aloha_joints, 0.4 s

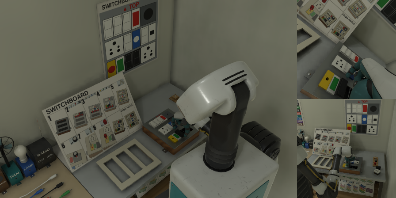R joints 3 28 116 27 -78 6, 452 -322 78, 0 0 -100, 99 12 0, 35, tips 14 12 124, 15 81 125, 7 44 66, -10 41 59, -22 41 53. Torso joints 368. Base. Camera -253 372 1051, 63 -46 -63, -59 -81 0
[0.055, 0.487, 2.027, 0.473, -1.358, 0.102, 0.37, 0.014, 0.012, 0.124, 0.015, 0.081, 0.125, 0.007, 0.044, 0.066, -0.010, 0.041, 0.059, -0.022, 0.041, 0.053, 0.368, 0.000, 0.000, 0.000]

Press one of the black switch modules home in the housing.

[-0.093, 0.614, 2.122, 0.521, -1.269, 0.202, 0.38, 0.015, 0.011, 0.124, 0.015, 0.081, 0.125, 0.007, 0.044, 0.073, -0.010, 0.040, 0.064, -0.021, 0.039, 0.059, 0.368, 0.000, 0.000, 0.000]
